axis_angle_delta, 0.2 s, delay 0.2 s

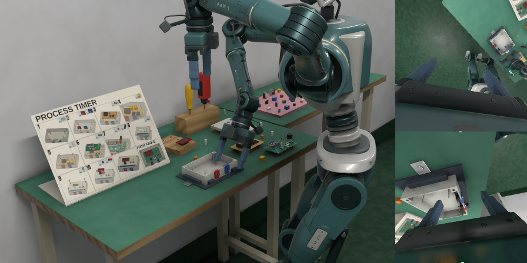R 325 26 47, 24 43 -87, -87 49 1, 90. L 321 345 438, 0 0 -100, 0 -100 0, 110. Base. Camera -17 1566 818, 26 -89 -38, -96 -26 -4

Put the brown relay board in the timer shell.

right position: -0.2 -2.2 2.5; rotation: -0.86 0.51 -0.02 3.9
base: 0.0 0.0 0.0
